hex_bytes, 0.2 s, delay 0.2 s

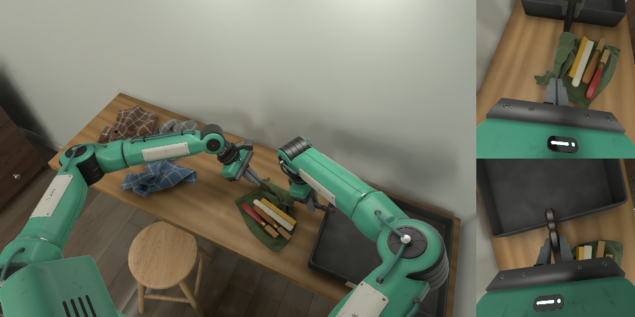R 225 861 470, 35 91 -21, -50 0 -86, 18. L 62 880 561, 65 72 -24, -43 8 -90, 2. Base. Camera 927, 0 80 60, 100 0 0

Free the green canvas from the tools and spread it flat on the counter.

800800800800800800FF87F48007FD800800800FFF800800800
